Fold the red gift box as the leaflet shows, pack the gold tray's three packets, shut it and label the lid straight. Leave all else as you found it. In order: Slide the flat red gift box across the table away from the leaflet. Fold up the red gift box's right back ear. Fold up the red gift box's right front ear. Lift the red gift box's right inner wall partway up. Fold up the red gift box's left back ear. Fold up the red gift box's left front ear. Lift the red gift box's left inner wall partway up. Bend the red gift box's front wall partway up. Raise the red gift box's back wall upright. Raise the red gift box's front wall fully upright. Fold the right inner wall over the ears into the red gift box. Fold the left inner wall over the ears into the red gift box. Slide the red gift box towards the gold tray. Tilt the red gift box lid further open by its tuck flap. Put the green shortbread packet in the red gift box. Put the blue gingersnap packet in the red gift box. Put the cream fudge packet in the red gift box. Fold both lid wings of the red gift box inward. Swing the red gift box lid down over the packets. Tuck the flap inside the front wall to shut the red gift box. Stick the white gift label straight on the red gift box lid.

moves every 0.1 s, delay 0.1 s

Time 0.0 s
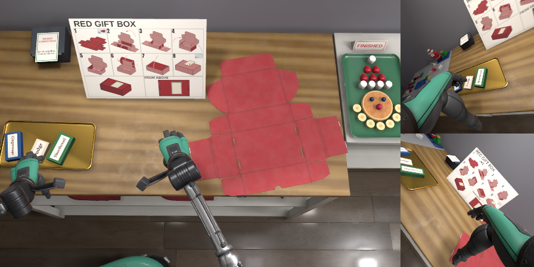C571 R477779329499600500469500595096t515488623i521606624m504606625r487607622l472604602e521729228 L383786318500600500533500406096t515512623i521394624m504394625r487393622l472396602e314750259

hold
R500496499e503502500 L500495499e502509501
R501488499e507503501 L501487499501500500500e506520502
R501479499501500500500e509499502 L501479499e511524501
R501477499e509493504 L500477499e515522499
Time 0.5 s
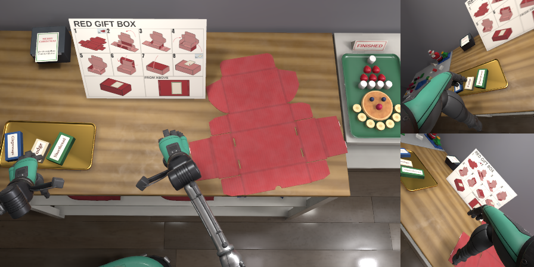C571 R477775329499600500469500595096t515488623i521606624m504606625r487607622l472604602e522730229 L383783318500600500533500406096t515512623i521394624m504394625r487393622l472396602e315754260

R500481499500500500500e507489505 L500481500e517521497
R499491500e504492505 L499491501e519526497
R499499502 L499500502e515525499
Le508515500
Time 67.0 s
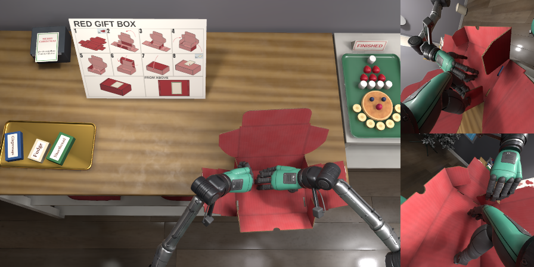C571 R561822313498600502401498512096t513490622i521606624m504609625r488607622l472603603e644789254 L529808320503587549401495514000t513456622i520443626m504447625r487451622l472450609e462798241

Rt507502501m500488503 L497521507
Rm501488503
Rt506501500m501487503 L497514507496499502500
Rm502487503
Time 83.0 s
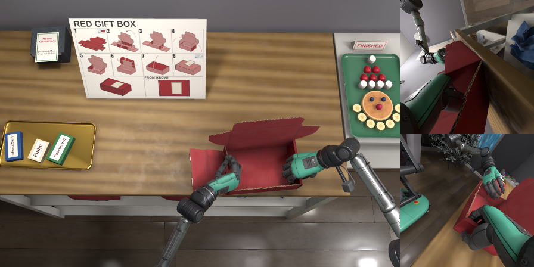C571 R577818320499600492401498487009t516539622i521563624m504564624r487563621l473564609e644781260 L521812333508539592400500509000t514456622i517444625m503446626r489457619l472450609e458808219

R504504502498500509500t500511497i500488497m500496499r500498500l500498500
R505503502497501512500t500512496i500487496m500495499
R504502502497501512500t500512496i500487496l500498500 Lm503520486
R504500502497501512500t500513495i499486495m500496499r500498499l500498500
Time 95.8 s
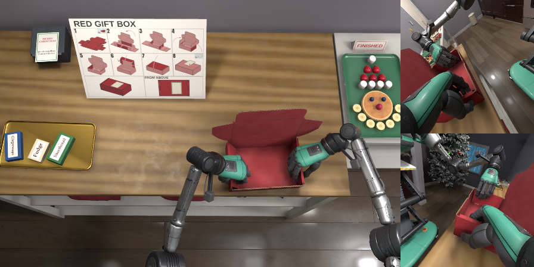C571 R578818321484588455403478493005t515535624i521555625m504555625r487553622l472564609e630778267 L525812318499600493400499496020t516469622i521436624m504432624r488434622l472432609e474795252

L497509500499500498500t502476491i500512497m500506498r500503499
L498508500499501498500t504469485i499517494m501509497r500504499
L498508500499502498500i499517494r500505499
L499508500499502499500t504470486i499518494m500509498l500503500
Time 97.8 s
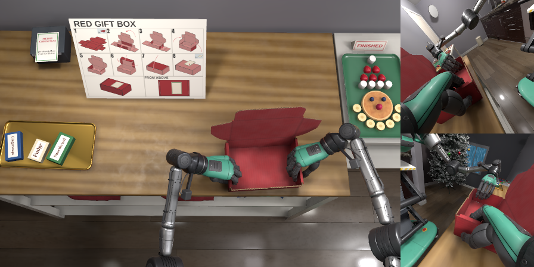C571 R578818321484588455403478493005t515536624i521556625m504555625r487553622l472564609e630778267 L521815318527596488404527500003t516457620i519439625m504439624r488440621l472438609e473798249

L500503501497499499500t501485493i502514494m500506497r500505498l501501500
L500505502492500500500t500491497i502511496m500505498
L500507503487500500500t499495499i501509497m500503499r500504498
Rl501499500 L500509503485500501500t498497500
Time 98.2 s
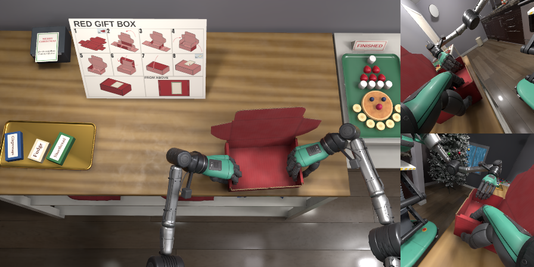C571 R578818321484588455403478493005t515536624i520556625m504555625r487553622l472563609e630778267 L521815318526595484404527499003t516457620i521439625m504439624r488440621l472438609e474797250

L500511503484500501500t498498500i499508497m500502499r500502499
R500501501 L500513503484500502500t498500500r500501500
L500515503484500502500t500496498i500506498m499500500r500499501
L499516503484500502500t500497499i500505498
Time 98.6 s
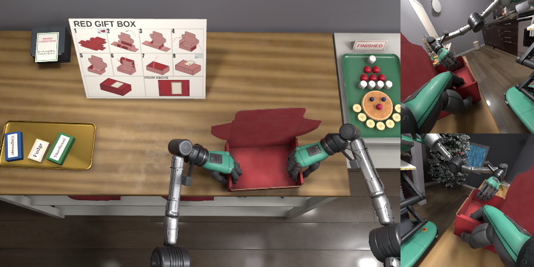C571 R578818320484588455403478493005t515536624i520556625m504555625r487553622l473562609e629778267 L522815318524591465403524496004t516458621i521439624m504439624r488440620l473439609e478791256

L499516502486499501500
L499515501490498501500t499498500i500505499m501500500
Ll498501500
hold
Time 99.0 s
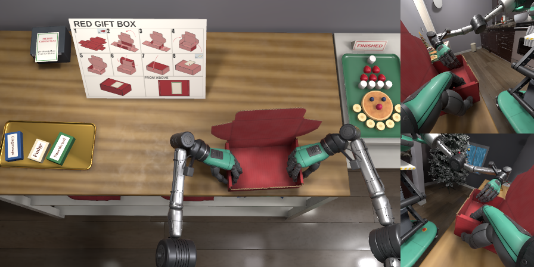C571 R578818320484588456403478493005t514536624i520556625m504555625r487553622l473562609e629778267 L522816319522587455403522495005t517459621i521439624m504439624r488439621l475438609e482786261

Lt499498500
Li499504498
Rt501514495r500496498l500499500
hold
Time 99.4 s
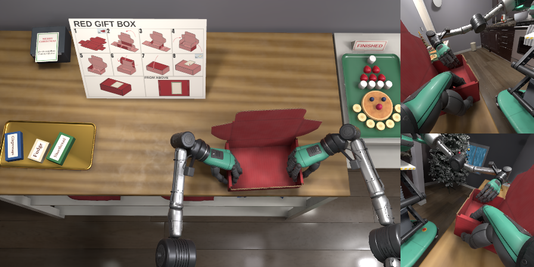C571 R578818320484588456403478493005t515536624i520556625m504555625r487553622l473562609e629778267 L522816319521587455402521495005t518459621i521439625m505439624r488439621l475438609e482787261

hold
R500505502497502500500 L499510500i500504499
R501509503495504499500 L499506500
R501512503493504499500 L499503500t499497500i500505499m500501500
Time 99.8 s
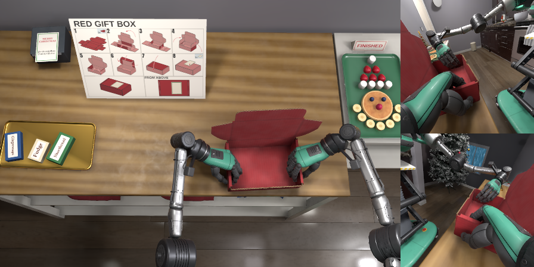C571 R578818320483588455403478494005t515536624i520556625m504555625r487553622l473561609e629778267 L522816319521587455402521495006t518459621i521438624m505438624r488439621l475438609e482787261

R501514503493504499500 L500500501
R502515502494504499500t501515495i500492497m500497498r501497499l500499500 L500500502t500496499i500506499m500502500
L500501502t501495499
Lt502494498i500506498m500502500
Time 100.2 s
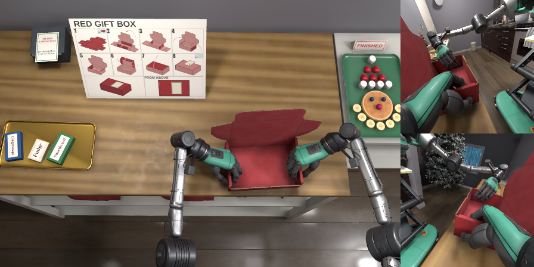C571 R577819321482586452403478498005t516535624i520555625m504555625r487553622l473561609e628778268 L522815318521586453402520493006t515460622i521439625m504439624r488439621l474438609e482786261

Lt503493498i500507498m500502500
hold
R502513500t501518494i500491497m500496499l500499500 Lt503490497i499508498m500503499r500501500l500501500
R501507501t502526489i499486494m500494497r501495498l500498499 L499501501t505482492i499513495m500506498r500502499
R502502501t502528488i499485494 L501500501498500498500t505480491i499514495
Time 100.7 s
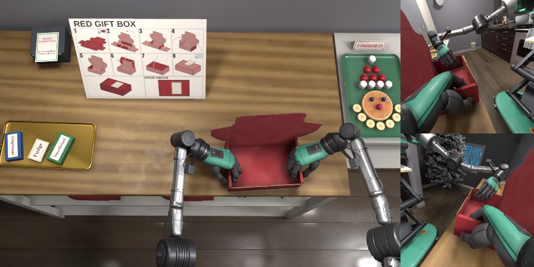C571 R577819321482586453402478497004t516536624i521556625m504555625r487553622l473560609e628778268 L522815318521585452402520493005t515460622i521439625m504440625r488439621l474438609e482786262

R510500497499506500500m501493497e523506490 L508500503502502499500t505479491i500515495m500507498e497498500
R517500492504508501500t503528488 L515500504507504499500r500501500
R515500491504507501500l500501500 L513500502506503499500i500515494m500507497
hold
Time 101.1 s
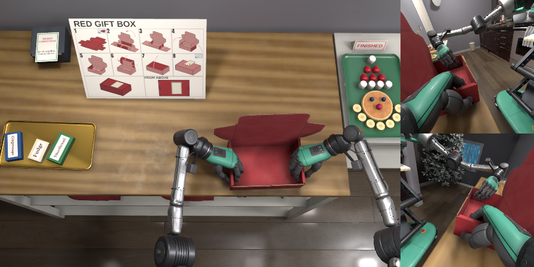C571 R580819320481588456402479501004t516537624i521556625m504555625r487554622l473559608e636780264 L524815320519587455402520497004t516458622i521440626m504440625r487440621l474439609e482785262

hold
hold
B500501500
R501500500 B501506500
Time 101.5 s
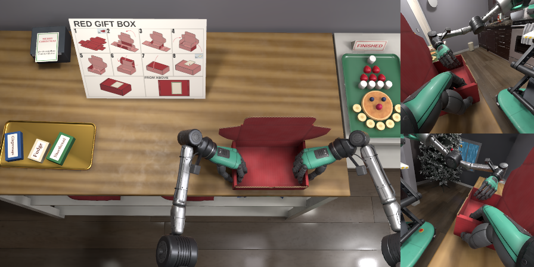C571 R582818319480588457402479503004t516537624i521556625m504555625r487554622l473560609e639781262 L526815320519588456402521499004t516459622i521440625m504440625r487440621l474439609e482785262

B502514500
B504525500
B505535500
B507545499
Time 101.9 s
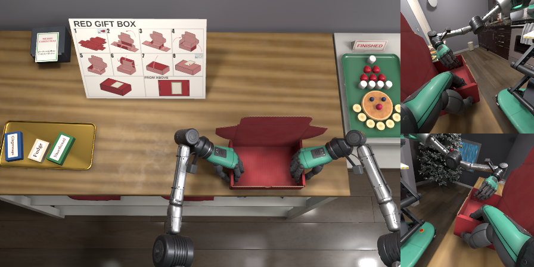C571 R578818320480588457402479503004t516537624i521556625m504555625r487554622l473560609e634781263 L522815320518588456402520499004t516459622i521440625m504440625r487440621l474439609e477785263

B508553499
Lt505479490l501501500 B510559499
B510564499
B511568499
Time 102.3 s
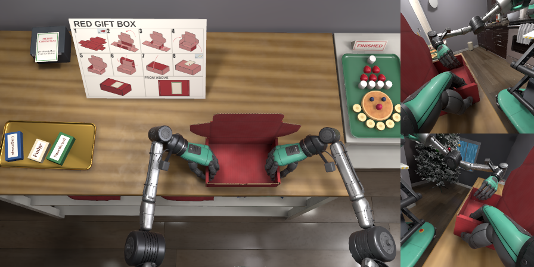C571 R557818322480588457402479503004t516537624i521556625m504555625r487554622l473560609e613781266 L501815323519588456402520500004t516459622i521440625m504440625r487440621l474438609e457785266

B511571499
B511572499
B510571499
B510568499
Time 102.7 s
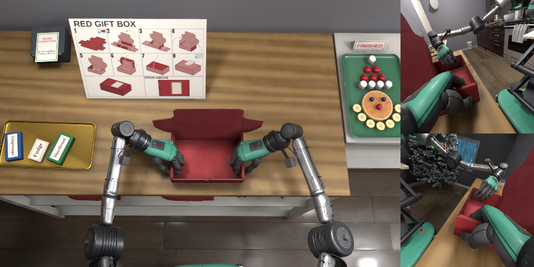C571 R528818326480588457402479504004t516537624i521556625m504555625r487554622l473560609e585781269 L472815327519588456402521500004t517458622i522440625m504440625r487440621l475438609e428785270

B510563499
B509558499
B508551500
B506542500
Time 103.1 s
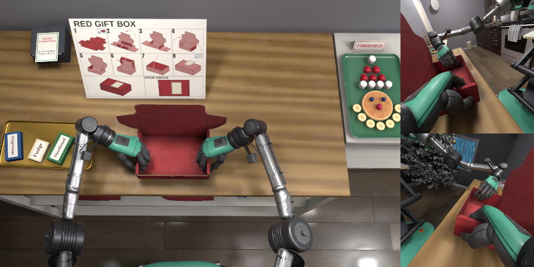C571 R502818329480588457402479504004t516537624i521556625m504555625r487554622l473560609e558781272 L446815330519588456402521500003t517458622i522440625m504440625r487440621l475438609e402785273

B505532500
B503522499
B502512500
hold
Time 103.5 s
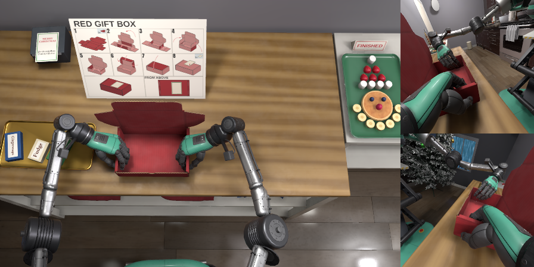C571 R487818331480588457402479504004t516537624i521556625m504555625r487554622l473560609e544781274 L431815332519588456402521500003t517458622i522440625m504440625r487440621l475438609e388785275

hold
hold
Li498516494m501508496r500501500
Rt504527488i499484493m500492495r501493497l501501501
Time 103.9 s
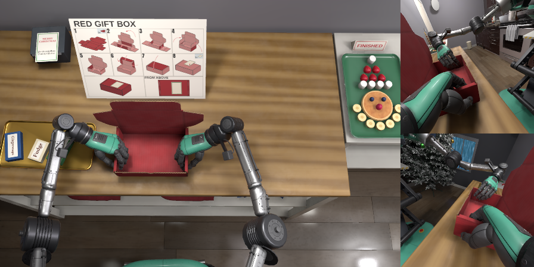C571 R487818331479588457402479504004t516537624i521556625m504555625r487554622l473560609e543781274 L431815332519588456402521500004t517458622i522440625m504440625r487440621l475438609e387785275

hold
hold
Rm500493496r501494497l500498499
hold
hold
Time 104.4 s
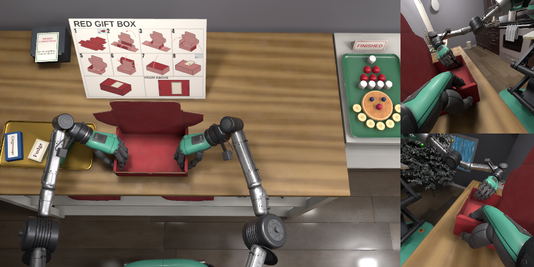C571 R487819331479588457402479504004t517536624i523555625m504555625r487554622l473560609e543781274 L431815332519588456402521500003t517458622i520440625m505440625r487440621l474438609e387785275

R500499500500500500500t502520493i497489496m501495498r501496498l500501500 L500500500500500500500t506476487i500517493m500509495
Rt500506498i499497499m500499499r500499500l500501500 L501501500t506474485i500518492r500502500
Rt500499500i501500500m500501500r500501500 L501502501501499499500t506473485i500519492m500510495
R500499500t500499500i501501500m500501500r500501500l500501500 L501503501501498499500
Rt500499500i501502500m500502500r500502500l500503500 L501503500r500502500
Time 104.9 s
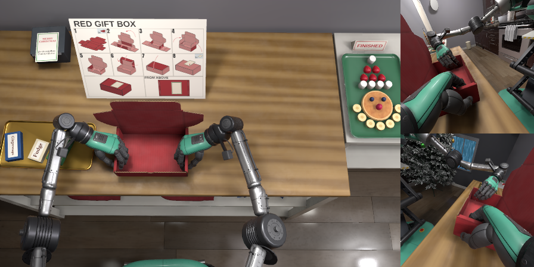C571 R487818331480588457402480504006t516535624i523556626m504556625r487555623l473561609e543781274 L431815332518588456402521501003t517458621i520440625m505440624r487440622l474439609e387785275

R500496500502501500500t500501500i500500499m500500499r500500499l500501500 L501503500
R501483499510502498500t500498499i500503499m500503499r500503500l500504500
R502468498519504496500t500492499i499510500m500510500r500512499l500509501 Lr500503499
R502459497524505495500t500484499i498516500m500515501r500516499l500513501
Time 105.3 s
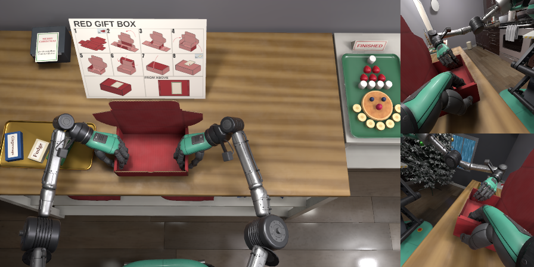C571 R487816332480590462402480504010t516533624i524558625m504557624r488557622l474563609e546781273 L431815332519588456402522501003t517458621i520440625m505440625r487440622l475439609e387785275

R501458498524506496500t499497500i498503500m500503501r500505500l499502500 L500503499500499500500t505474486i500520492l498501500
R498459500521510499500t499498500i499503500m500503500r500504500l499503500
R495460504516516502500t500496501i499506500m500507500r500507500l499507500 L500503500
R491461508511522507500t500488501i499513500m500514500r500512500l500513500 Ll500502500
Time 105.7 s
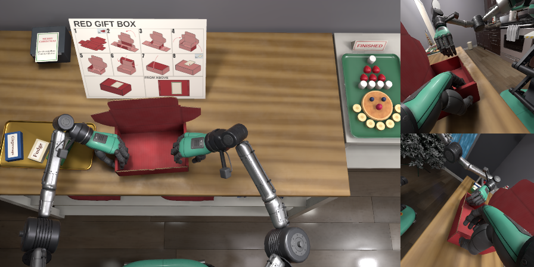C571 R488799333483599496402484508028t515525624i522568625m504567625r487568622l473571609e559777265 L431815332520588457402522500003t518458621i521439625m505441624r487442622l473440609e387785275

R488462510508526511500i499511500m500512500r500511500l500509500e516493487
R486463511506528513500i500506500
R486463512506529513500
R486464512506529512500 Ll500502499
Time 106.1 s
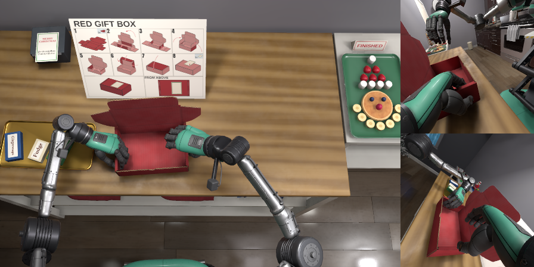C571 R483783338474595516413470538052t515513625i521581625m504581625r487581622l472584610e565775260 L431815332520588457402522499003t518458621i522439625m505441624r487442622l473442609e387785275

R486464512506529512500
R486468511507530511500
R486472510507530508500
R486478509507531505500
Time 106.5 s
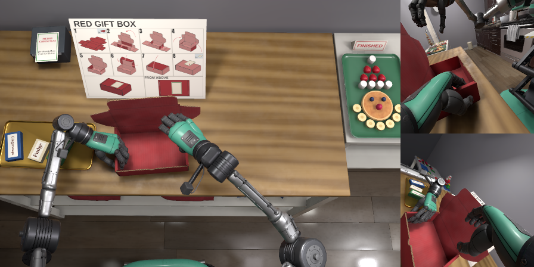C571 R478768343470588537441453566053t515513625i521581625m504582625r487581622l472584610e566773260 L431815332520588457402522500003t518458621i522439625m505441624r487442621l473443609e387785275

R487481510507532503500
R488483510506532503500
R489484511506531502500 Lt503474486i498521491l501500500
R490487516505527502500
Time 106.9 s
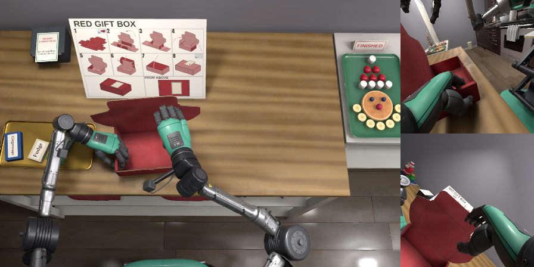C571 R473759348485582555476443579054t515513625i521581625m504582625r487582622l472584610e555775269 L431815332520588457402522500003t519458621i522439625m505441624r487442621l473443609e387785275

R493491522503521501500
R496497531499513500500
R499500536
R501502526498501500500
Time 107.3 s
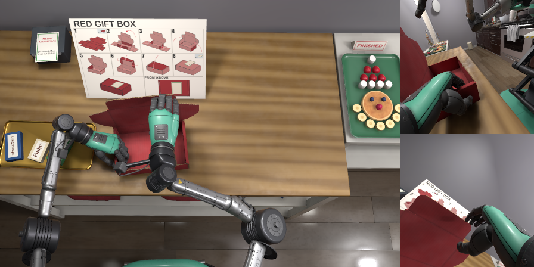C571 R471755356500580560501440580054t515513625i521581625m504582625r487582622l472584610e540773279 L431815332520588457403522500003t518457621i519439625m505441624r487442621l474443609e387785275

hold
hold
hold
hold
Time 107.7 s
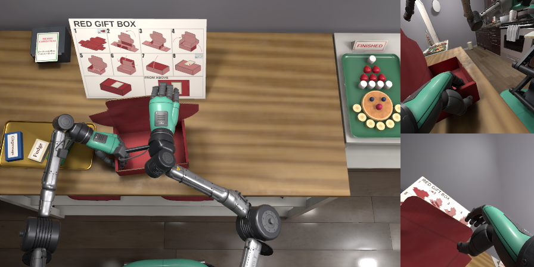C571 R471755362501581559502441581054t515513625i521581625m504582625r487582622l472584610e538772280 L431815332520588457403522500003t518457621i519439625m505441624r487443621l474443609e387785275

Lt503475486l499500500
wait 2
R497505506496496499500
R494509511492493499500
R492511514490491500500
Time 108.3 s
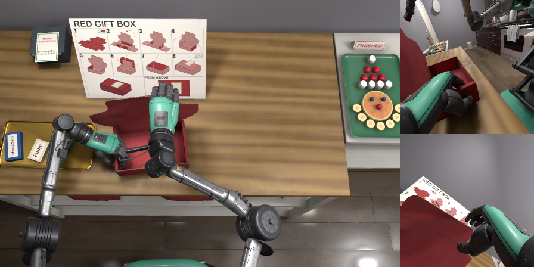C571 R470756363500582558500442582054t515513625i521581625m504582625r487582622l472584610e538772280 L431815332520588457403522500002t517457621i519439625m505441624r487443621l473443609e387785275

R492510513491492500500t500505499i500497500m500497500r500497500l500499500
R495506509494495500500t500507499i500495500m500495500r500495500l500497500
Rt500506500i500495500r500495500
R500500500499499500500t500504500i500495500m500495500r500495500l500497500
